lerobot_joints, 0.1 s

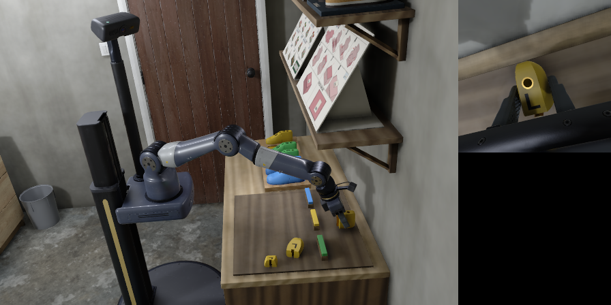R joints 24 77 25 11 57 -27, 763 -277 46, 40 -1 -92, -2 -100 0, 42. Torso joints 498. Base. Camera 438 -1531 1005, -5 89 -45, 99 0 -10
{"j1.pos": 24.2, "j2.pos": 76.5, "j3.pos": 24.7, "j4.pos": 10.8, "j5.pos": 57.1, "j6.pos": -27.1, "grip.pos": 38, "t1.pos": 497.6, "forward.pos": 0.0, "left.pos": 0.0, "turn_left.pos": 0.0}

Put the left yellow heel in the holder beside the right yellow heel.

{"j1.pos": 22.7, "j2.pos": 70.8, "j3.pos": 29.4, "j4.pos": 10.1, "j5.pos": 57.8, "j6.pos": -25.2, "grip.pos": 29, "t1.pos": 497.8, "forward.pos": 0.0, "left.pos": 0.1, "turn_left.pos": 0.0}
